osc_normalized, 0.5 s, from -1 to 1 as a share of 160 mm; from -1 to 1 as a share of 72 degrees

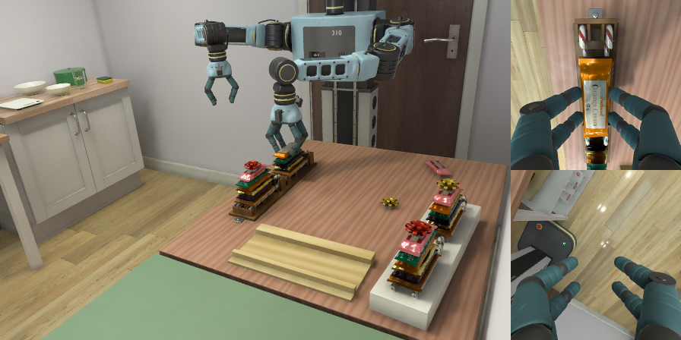R 418 -271 170, 0 0 -100, 61 -79 -1, 44, tips 19 -30 131, 19 31 132, -19 29 131, -19 -29 131. L 581 63 94, 0 0 -100, 3 100 0, 30, tips 18 22 130, 19 -24 130, -19 -24 131, -19 23 130. Base. Camera 1586 605 544, -76 -50 -41, -52 85 -8

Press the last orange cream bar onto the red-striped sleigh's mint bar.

[0.000, 0.000, 0.000, 0.000, 0.000, 0.000, 0.21, 0.000, 0.000, 0.000, 0.000, 0.000, 0.000, 0.000, 0.000, 0.000, 0.000, 0.000, 0.000, -0.005, -0.002, -0.020, 0.000, 0.000, 0.000, 0.42, 0.000, 0.061, 0.010, 0.000, -0.088, 0.021, 0.000, -0.089, 0.022, 0.000, 0.087, 0.021, 0.000, 0.000, 0.000]
